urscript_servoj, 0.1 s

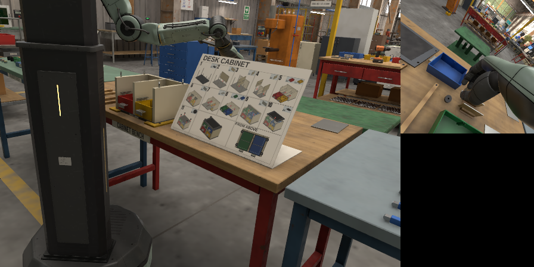R joints 93 23 77 31 -76 -52, 165 -609 994, 4 -2 -100, 75 -66 4, 15, tips 20 39 149, 31 73 150, 8 73 150, -13 48 80. Torso joints 836. Base. Camera -1201 -480 1233, 94 -1 -34, 1 -100 6
servoj([1.6251, 0.4080, 1.3472, 0.5451, -1.3302, -0.9138])
rq_move(221)
set_thumb([0.020, 0.039, 0.149])
set_index([0.031, 0.073, 0.150])
set_middle([0.008, 0.073, 0.150])
set_ring([-0.013, 0.048, 0.080])
set_torso([0.836])
set_base([0.000, 0.000, 0.0000])

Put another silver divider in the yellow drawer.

servoj([1.6806, 0.4983, 1.1599, 0.5780, -1.2582, -1.0181])
set_base([0.000, 0.000, -0.0002])
